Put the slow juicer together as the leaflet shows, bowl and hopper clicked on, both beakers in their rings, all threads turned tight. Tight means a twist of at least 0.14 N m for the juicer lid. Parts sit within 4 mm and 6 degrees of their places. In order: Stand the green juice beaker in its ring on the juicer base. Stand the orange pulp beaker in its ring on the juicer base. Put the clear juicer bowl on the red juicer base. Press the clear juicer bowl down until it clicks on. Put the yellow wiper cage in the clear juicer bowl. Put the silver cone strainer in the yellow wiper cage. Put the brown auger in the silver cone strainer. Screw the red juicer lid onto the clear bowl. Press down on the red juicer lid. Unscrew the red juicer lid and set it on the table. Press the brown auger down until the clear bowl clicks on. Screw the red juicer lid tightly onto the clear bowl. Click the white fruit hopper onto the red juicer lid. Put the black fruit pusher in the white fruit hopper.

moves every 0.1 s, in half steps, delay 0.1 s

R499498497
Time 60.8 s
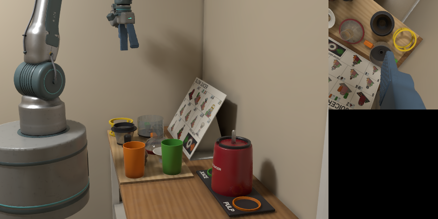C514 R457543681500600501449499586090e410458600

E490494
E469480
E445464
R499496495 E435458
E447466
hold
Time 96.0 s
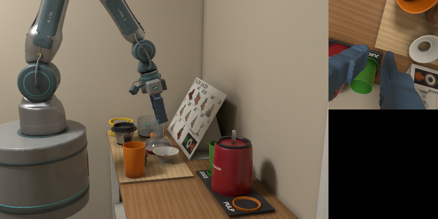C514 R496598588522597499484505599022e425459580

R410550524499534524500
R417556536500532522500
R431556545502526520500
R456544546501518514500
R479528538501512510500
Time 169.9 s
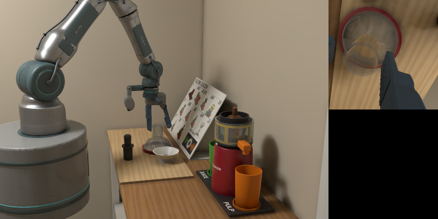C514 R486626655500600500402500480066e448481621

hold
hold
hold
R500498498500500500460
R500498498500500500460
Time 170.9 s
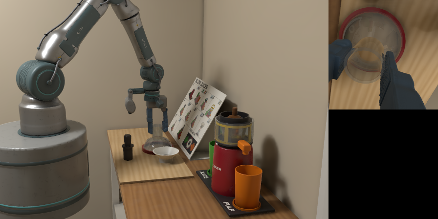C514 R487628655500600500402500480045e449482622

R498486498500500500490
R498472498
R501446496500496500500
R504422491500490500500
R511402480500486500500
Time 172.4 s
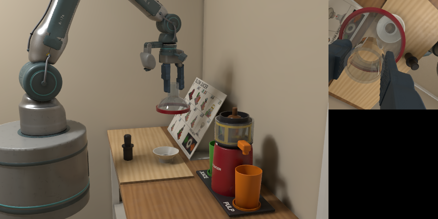C514 R505577629500600500417500444045e432462593

R555444418500474500500
R555446416498474499500
R557450415499474499500
R557454413499476499500
R557458412499476499500
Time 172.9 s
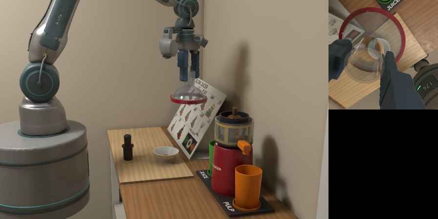C514 R520562607499600501433500426045e434462585

R557460413499476498500
R558464412499476498500
R559468410499478498500
R561472409499478498500
R561478409499480498500
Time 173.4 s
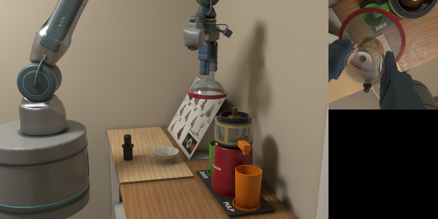C514 R536553583499600501450500413045e444466578

R561486409499480498500
R556496413499482498500
R551508421499486498500
R534520445499490498500
R519526470499494498500
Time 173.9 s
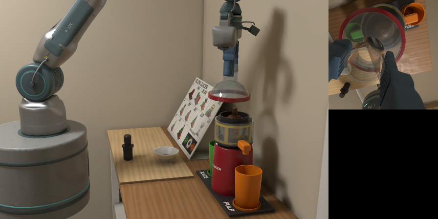C514 R552551560500600501466501406045e458476569

R503516490
R497504499
hold
hold
hold
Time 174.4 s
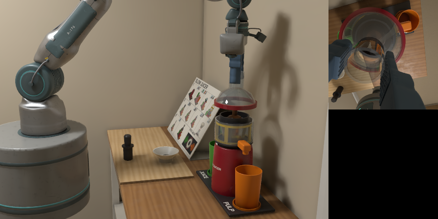C514 R555555556500600500468500405045e461478568

hold
R495496504
R493496504500498500500
hold
R494494502500500500500
hold
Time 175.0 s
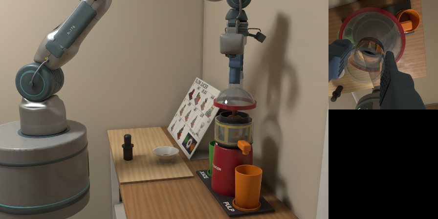C514 R555555556500600500469500405045e461478568

R496496501
R498500501
R498506501
R498516501497500499500
R496530501
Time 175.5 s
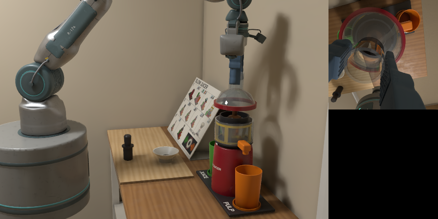C514 R555557556500600500469500405045e461478568

R496536501
R496536501
R496530501
R496522501
R496510501
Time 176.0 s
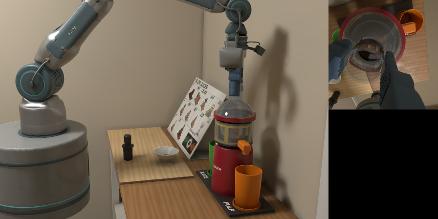C514 R555566556500600499469499405045e462479568

hold
hold
hold
R496498499500500500510
R496498501500500500507
hold
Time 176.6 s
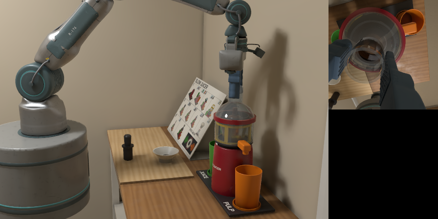C514 R555567556500600499469499405045e463479568

R497494505
hold
hold
hold
hold
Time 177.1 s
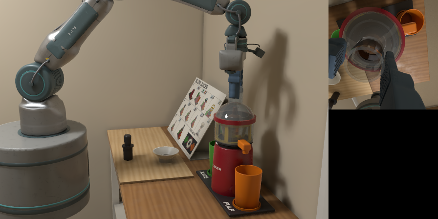C514 R555567556500600499469499405052e463479568

hold
hold
R496498501500500500491
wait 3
R497498503500502500500
R495498504502508499497
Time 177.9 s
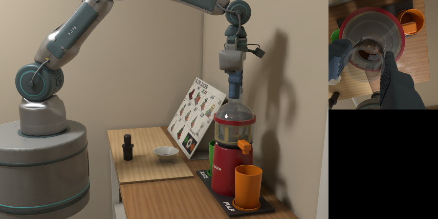C514 R555567556500600499469499405046e463480568

R493498504503520501500
R489498504501532502500
R488498507500546500500
R487498509500560500500
R486498511500568500500
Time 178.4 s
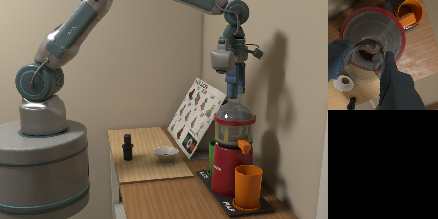C514 R553567557500600500444500417046e462479568

R487498513500570500500
R489498514500570500500
R491498516500570500500
R491498516500570500500
R494498515500570500500
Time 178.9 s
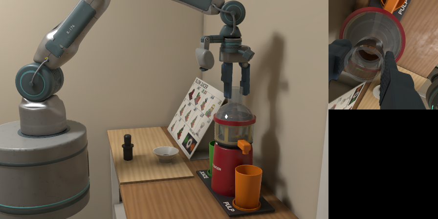C514 R551568560500600500405500468046e460477569

R496498515500570500500
R496498516500570500500
R498498516500572500500
R500496514500572500500
R502496514500570500500
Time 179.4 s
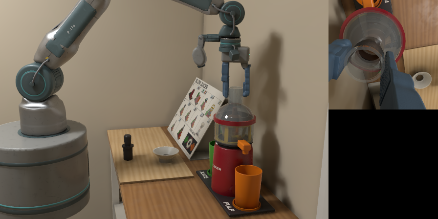C514 R551568563500600500405500533046e460477571

R504496514500570500500
R505496513501570497500
R506496511500570497500
R509496508501570499500
R510498507500570500500
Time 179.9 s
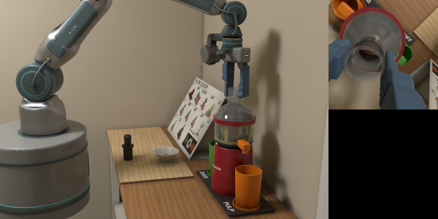C514 R554568566500600500444500583046e461478572

R509496505500564500500
R505496504499550497500
R503496503499540498500
R504496503498536498500
R504496501500534500500
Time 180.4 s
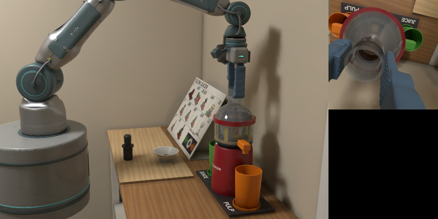C514 R556568567500600500490500599046e463480572

R504496500500534498500
R504496500500536498500
R502496502498536498500
R502496502498536500500
R502496500500536500500
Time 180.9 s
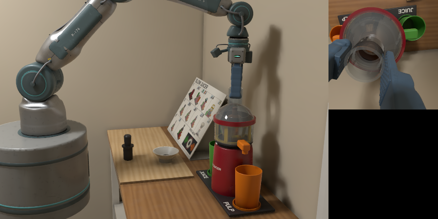C514 R558568567500600500522500598046e465481572

R502498499499532498500
R500498500499524498500
R498498501500516500500
R496496502500496500500
hold
